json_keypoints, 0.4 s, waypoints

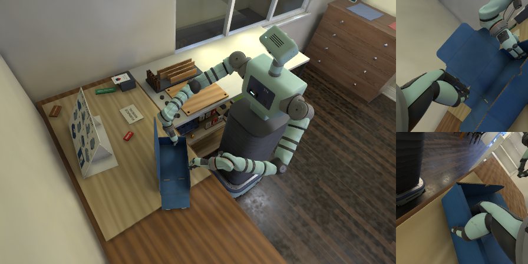R 567 -170 852, 0 -24 -97, 0 97 -24, 3, tips 19 31 104, 17 49 105, 4 43 103. L 614 83 959, 36 -31 -88, -67 58 -47, 0, tips 13 -40 102, 19 -46 106, 3 -39 104. Base. Camera 1027 531 2050, -42 -45 -79, -80 60 9
{"right": {"points": [566.9, -141.2, 968.5, 567.2, -180.6, 854.6, 567.3, -158.6, 849.3], "thumb": [18.6, 31.0, 104.0], "index": [17.0, 49.0, 104.9], "middle": [3.8, 43.5, 102.6]}, "left": {"points": [571.1, 119.9, 1064.5, 607.5, 88.9, 954.0, 620.8, 77.4, 963.4], "thumb": [13.0, -39.6, 102.2], "index": [19.1, -46.2, 105.7], "middle": [3.3, -39.1, 103.8]}, "base": [0.0, 0.0, 0.000]}

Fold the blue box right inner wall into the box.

{"right": {"points": [567.1, -140.5, 968.2, 567.2, -183.7, 855.3, 567.2, -155.1, 848.2], "thumb": [18.0, 28.0, 104.0], "index": [16.2, 52.2, 104.8], "middle": [3.8, 47.5, 103.0]}, "left": {"points": [571.4, 120.1, 1064.4, 607.8, 89.1, 953.9, 621.1, 77.5, 963.3], "thumb": [12.5, -40.4, 103.0], "index": [18.7, -44.0, 105.0], "middle": [3.8, -40.3, 104.3]}}
